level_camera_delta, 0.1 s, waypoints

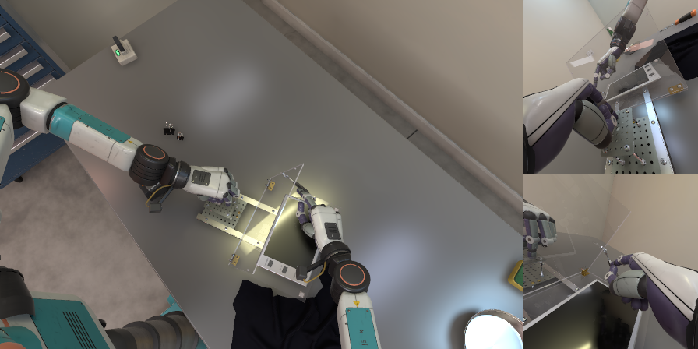R 35 828 209, -44 82 37, 14 -35 93, 0, tips 33 78 94, 30 111 115, 5 29 74, -8 26 68, -19 29 65. L -145 816 245, 32 94 -12, -94 34 9, 0, tips 21 -44 80, 19 -44 116, 6 -36 87, -9 -31 78, -20 -32 71. Camera 886, -7 93 36, 100 8 0

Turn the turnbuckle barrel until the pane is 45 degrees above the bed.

R506507530499499499500t501500500i499499500m500500501r500500500l501500500 L498509501499499501500t500499500i500503499m501500500r500500500l500500501
